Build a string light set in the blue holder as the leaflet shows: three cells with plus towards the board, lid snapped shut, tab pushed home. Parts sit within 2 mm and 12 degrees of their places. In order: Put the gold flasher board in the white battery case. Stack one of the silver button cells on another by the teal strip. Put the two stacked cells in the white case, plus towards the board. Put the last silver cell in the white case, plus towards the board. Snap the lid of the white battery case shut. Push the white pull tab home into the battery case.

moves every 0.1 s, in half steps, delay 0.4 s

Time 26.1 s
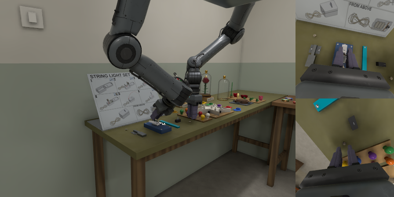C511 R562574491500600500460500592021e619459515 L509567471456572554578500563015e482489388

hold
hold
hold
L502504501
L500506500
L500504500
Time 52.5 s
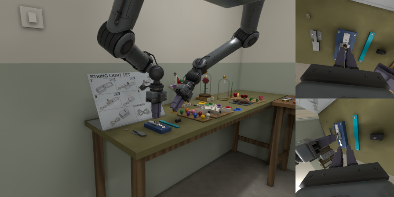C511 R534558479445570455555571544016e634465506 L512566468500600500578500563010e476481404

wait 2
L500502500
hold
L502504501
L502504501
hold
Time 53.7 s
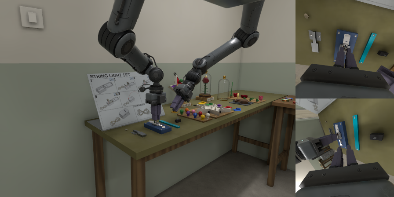C511 R534558479445570455555571544016e634465506 L512568468500600500578500563010e476481405

L501502498
hold
L500502500
L500502500
L500502500
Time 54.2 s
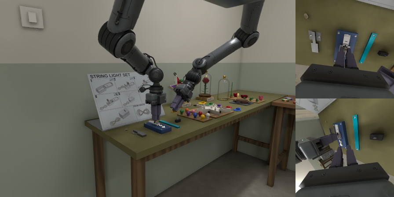C511 R534558479445570455555571544016e634465506 L512569468500600500578500563010e476481405

L500502500
L500502500
L500502500
L500502500
L500502500
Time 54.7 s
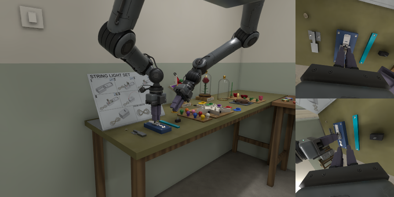C511 R534558479445570455555571544016e634465506 L512569468500600500578500563010e476481404

L500502500
hold
L500502500
hold
L500502500
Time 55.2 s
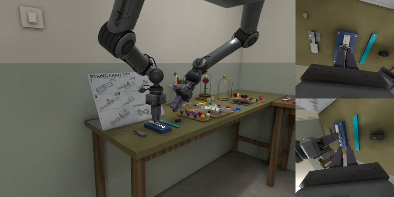C511 R534558479445570455555571544016e634465506 L512569468500600500578500563010e476481404

hold
L501504498
hold
hold
hold
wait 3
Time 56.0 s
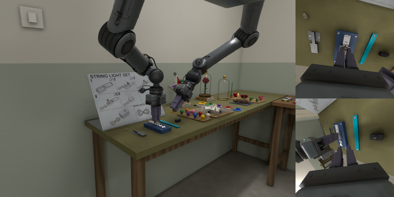C511 R534558479445570455555571544016e634465506 L512570468500600500578500563010e477481404

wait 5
L500494500500498500500
L502484501500490500500
L502486501500476500500
L502494501500462500500
L502500501500452500500
L502500501500444500500
L502498501500440500500
L504498499500440500500
L504500499500442500500
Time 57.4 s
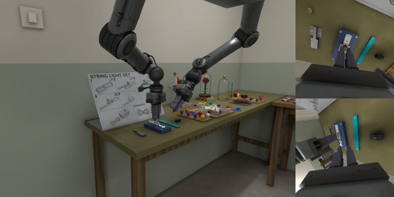C511 R534558479445570455555571544016e634465506 L512567468500600500566500575010e478482403

L502500501499442502500
L502498501499440502500e530518481
L502498501500440500500
L503500499500442500500
L502500501500444500500
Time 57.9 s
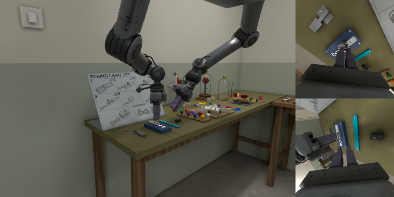C511 R534558479445570455555571544016e634465506 L513567468501600500516500599010e483486399

L502498501500448500500
L502498501500456500500
L502504501500468500500
L500506500499480502500
L499504497499490502500
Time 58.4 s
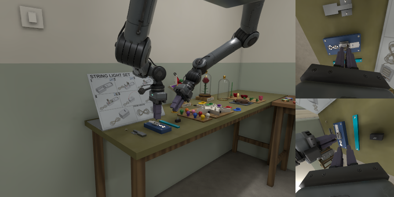C511 R534558479445570455555571544016e634465506 L513567468500600500456500590010e492491394

L500502500
hold
hold
hold
hold
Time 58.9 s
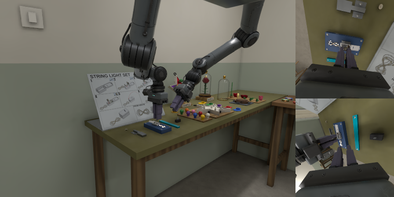C511 R534558479445570455555571544016e634465506 L514567468500600499437500578010e494492392

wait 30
L501508498503500499500
L501516498
L499518497
L500514500
L502510501
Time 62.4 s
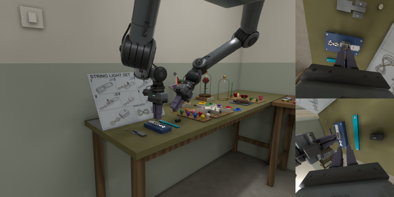C511 R534558479445570455555571544016e634465506 L514567468500600500437500578010e494492392

L500506500
hold
L500502500500500500505
hold
L500500500
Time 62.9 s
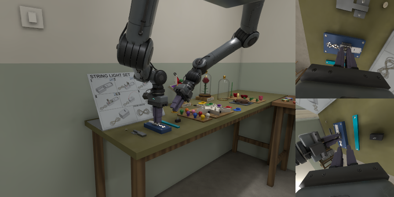C511 R534558479445570455555571544016e634465506 L514571468500600501437500578010e491491392

hold
R500500500
hold
hold
hold
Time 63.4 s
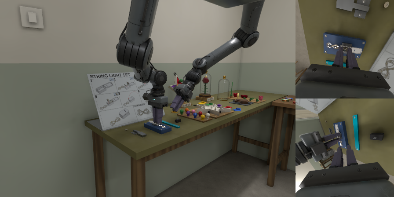C511 R534558479445570455555571544016e634465506 L514572468500600501437500578015e491491392

hold
hold
hold
L500484500500502500507
L496468499500508500500
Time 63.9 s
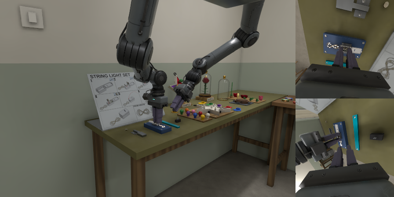C511 R534558479445570455555571544016e634465506 L514572468500600501437500578015e491491392

L486474497500526500500
L474488495500544500500
L466494494500556500500
L465498492500562500500
L465500492500562500500
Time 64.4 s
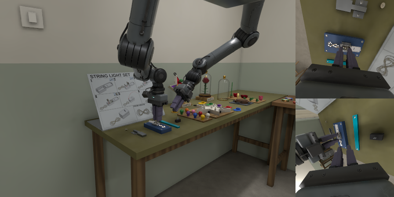C511 R535558479445570455555571544016e634465506 L513568468501600501439500579015e492492392

L465500492500562500500
L465498492500564500500
L465500492500564500500
L465500492500564500500
L463500491500564500500
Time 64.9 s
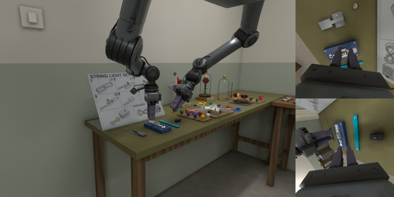C511 R534558479445570455555571544016e634465506 L505566466501600501487499599022e482488394

L463500491499562502500
L465502492499562502500
L465502492500564500500
L463502491500564500500e472482496
L465500492500564500500
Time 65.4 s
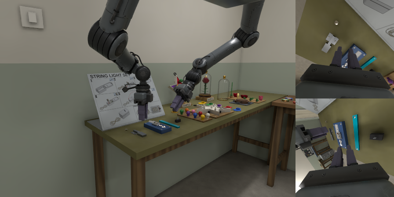C511 R534558479445570455555571544016e634465506 L495566464501600500546499589022e470482394

L465502492500564500500
L464502494500562500500
L465504492500562500500
L469510493500556500500
L474518495500546500500
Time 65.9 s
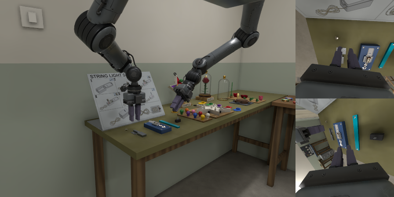C511 R534558479445570455555571544016e634465506 L485567461500600500589500546022e461476394

L486526497500528500500
L496530499
L501522498
hold
hold
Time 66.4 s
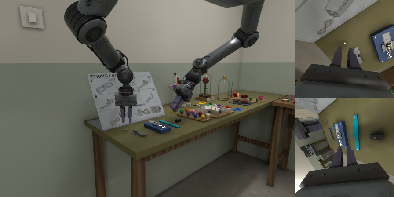C511 R534558479445570455555571544016e634465506 L476569460500600500600500493022e455471395

hold
L500510500
L498518499501500498500
L499520497
L499518497
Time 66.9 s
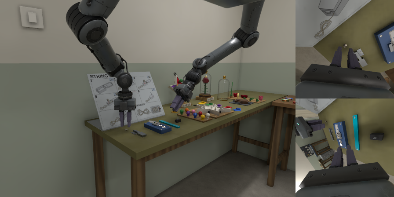C511 R534558479445570455555571544016e634465506 L475574459500600500599500489022e456471395

L500516500
L499512502
hold
L500502500
L502500501500500500497
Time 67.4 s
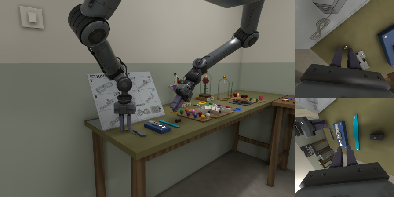C511 R534558479445570455555571544016e634465506 L475579459501600500599500489022e458472396

L502500501500500500496
hold
hold
L498500499500500500497
hold
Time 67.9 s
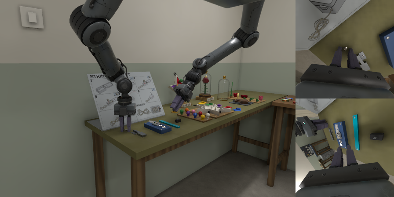C511 R534558479445570455555571544016e634465506 L475579459500600500599500489022e458473396

L500500500500500500497
hold
L500500500500500500497
L500500500
hold
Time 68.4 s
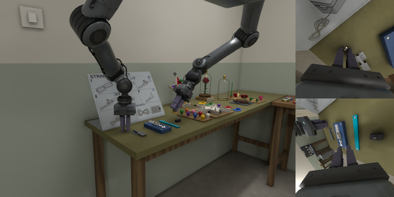C511 R534558479445570455555571544016e634465506 L475579459500600500599500489011e458473396

hold
R491498490 L500482500
R478496479 L500464500
R463494466 L498452499
R455492459 L500448500501502498500
R452490455 L516456503508510494500
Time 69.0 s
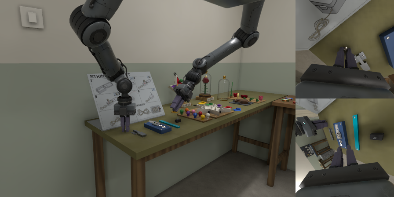C511 R534558479445570455555571544016e634465506 L475579459500600500599500489010e458473396

R455492461 L528472504515516493500
R465494466 L542488502519522490500
R478496477 L545496505522524486500
R489496490 L544496507524524487500
L542496506524524487500
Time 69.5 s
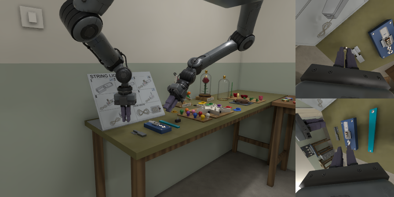C511 R523556469445570455555571544016e628469504 L477567460503600505599498484010e453469392

L543496505524524487500
L542496506524524487500
L543496505524524487500
L545496503524524487500e504508470
L545494503524524487500
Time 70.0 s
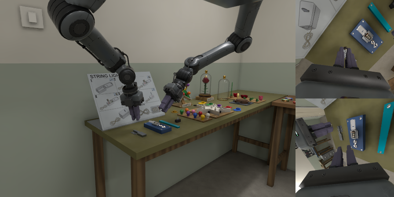C511 R519555465445570455555571544016e624472503 L489565461518596523592492461010e450469382

L543494505524524487500
L543494505524524487500
L544496503524524487500
L540496501521522488500
L534494501519518490500
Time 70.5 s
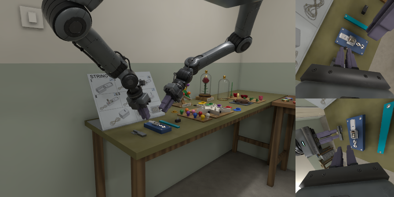C511 R519555465445570455555571544016e624472503 L501564462536586537579493440010e450471375

L525496502513514492500
L519498500508510494500
L510498501505504498500
hold
hold
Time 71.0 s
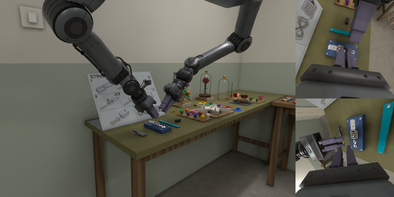C511 R519555465445570455555571544016e624472503 L512562463552573544565499424010e451472373

hold
R494510498
R489518494503500499500
R488518492
R489512494500500500500
R494508498
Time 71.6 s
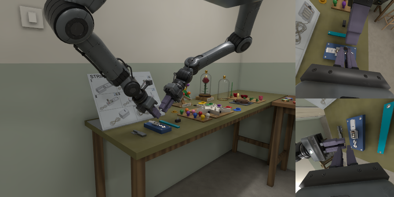C511 R519555465445570455555571544016e624472503 L514562463555571545563500422010e452473373

hold
hold
R500500500500500500497
R502500501500500500496
hold
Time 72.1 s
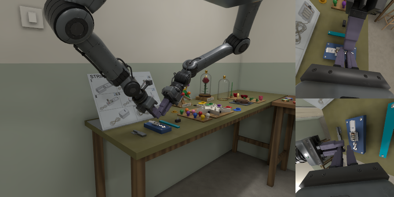C511 R516559463445571456555570545016e621474501 L514562463555571545563500422010e452473373

hold
hold
R498500499500500500497
hold
R500500500500500500497
hold
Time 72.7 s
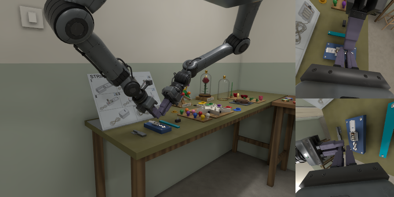C511 R517559463445571456555571545012e621474501 L514562463555571545563500422010e452473373

hold
hold
hold
R500500500500500500508 L500500500500500500512
hold
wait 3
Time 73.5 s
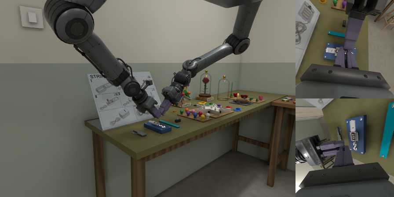C511 R516559463445571456555571545004e621474501 L514562463555571544563500422010e452473373

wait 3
L490488492500500500509
R500500500500502500500 L480476484
R497500501499510496500 L469474480496492501500
R496502501500518489500 L466478484494482500500
R495504502498530482500 L467490491491474501500
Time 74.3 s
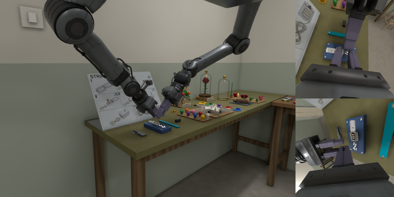C511 R517559463445571456555571545005e621474501 L514562463555571544563500422022e452473373

R493506502498540476500 L470504496487468502500
R493506502497548471500 L472508501487466500500
R492506504498552470500 L472508501489466500500
R493506502496554469500 L473508499487466502500
R493506502496554469500 L473508499487466502500
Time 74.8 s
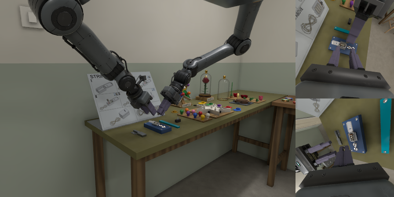C511 R515560464445576465569565532005e621475500 L505557459547574548574496433031e448469365

R495506502499554468500 L473510499489466502500
R496506501499554468500 L473510497489466502500
R496506501496554469500 L473508497487466502500
R496506501496554469500 L473506499487466502500
R496506501497554467500 L473508499487466502500
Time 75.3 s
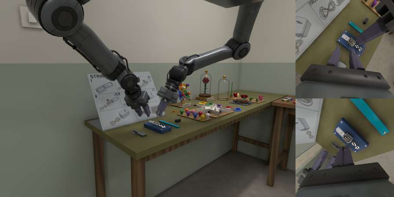C511 R514561464458590487591541490005e617481493 L498559459530580551592490461031e449470361

R497504497497554467500 L473510497487466502500
R497504497497550471500 L472508494487466502500
R499506497499542474500 L472506496489466502500
R501512498498528482500 L473508497489468502500
R501518498499514491500 L476508496487468502500
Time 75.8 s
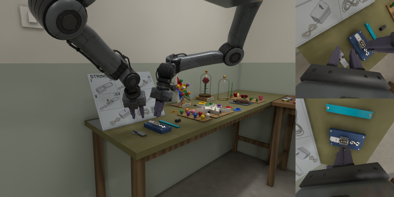C511 R512563465483599499581513443005e603489480 L490562458513587548599489494031e451472360

R502514501 L478508496487466502500
L474508495487466502500
R500500500500500500500 L472508494487466502500
L474508495487466502500
L479508495489470500500
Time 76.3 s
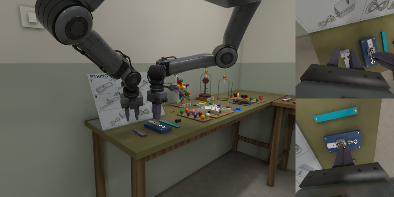C511 R512566464500600500563500422005e590492468 L483564457497592538596492527031e454474362

L480506495489474500500
L485504495491480501500
L492502499496486501500
L494502498
hold
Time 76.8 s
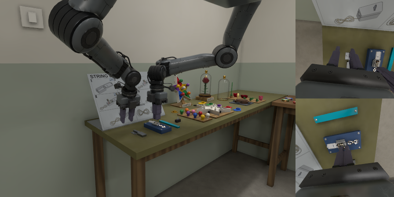C511 R512566464500600500563500422005e590492468 L476566456486596525583497555031e459479365

hold
hold
R500510500
R499520502
R499518504
R501512503
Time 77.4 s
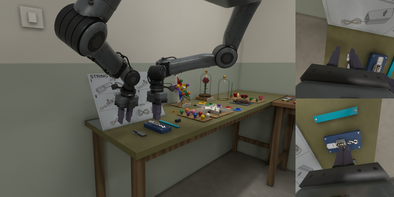C511 R512566464500600500563500422005e590492468 L474566455484597521578500562031e461481367

R500508500
R497508501
R499512502
R499512502500500500508
hold
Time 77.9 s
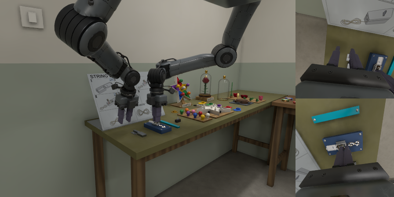C511 R512570464500600500563500422005e590491470 L474566455484597521578500562031e461481367

hold
hold
R502506501
hold
hold
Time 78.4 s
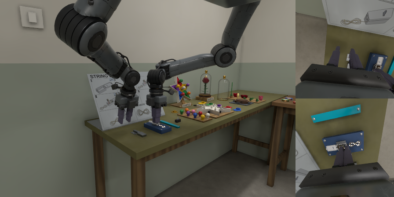C511 R512571465500600500563500422005e590491471 L474566455484597521578500562031e461480367

R503502499
R504500499
hold
R501502498
hold
